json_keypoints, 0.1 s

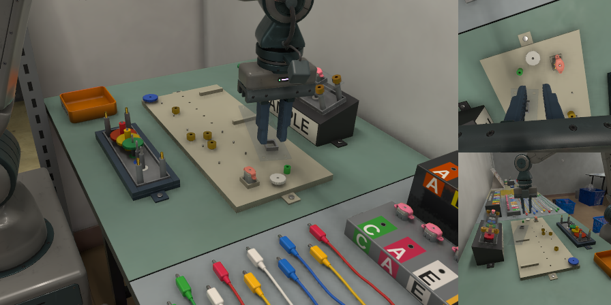R 493 -158 904, -1 1 -100, -98 20 1, 23. Camera 112 -695 1275, 41 74 -53, 88 -48 1
{"arm": {"points": [494.0, -159.0, 1024.3, 514.2, -162.1, 904.0, 471.9, -153.5, 904.5]}}

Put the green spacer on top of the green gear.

{"arm": {"points": [514.0, -175.3, 1010.2, 534.8, -180.5, 890.1, 492.9, -170.0, 890.2]}}
